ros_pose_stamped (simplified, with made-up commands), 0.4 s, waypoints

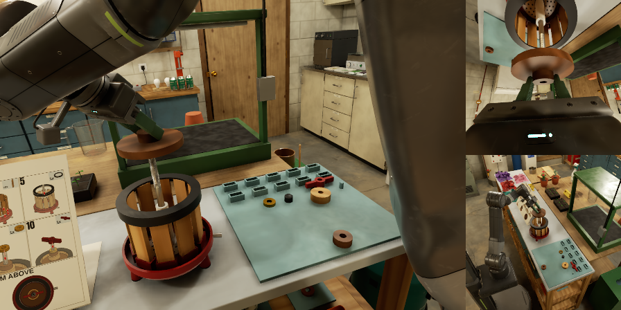R 511 295 312, 45 -52 -73, 76 65 0, 40. Base. Camera -14 273 471, 88 -24 -41, -29 -96 -7
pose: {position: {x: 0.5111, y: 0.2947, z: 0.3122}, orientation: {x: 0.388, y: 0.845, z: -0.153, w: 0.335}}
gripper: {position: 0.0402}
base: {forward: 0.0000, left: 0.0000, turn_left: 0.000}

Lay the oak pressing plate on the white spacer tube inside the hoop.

pose: {position: {x: 0.5122, y: 0.2991, z: 0.3080}, orientation: {x: 0.388, y: 0.845, z: -0.152, w: 0.335}}
gripper: {position: 0.0299}
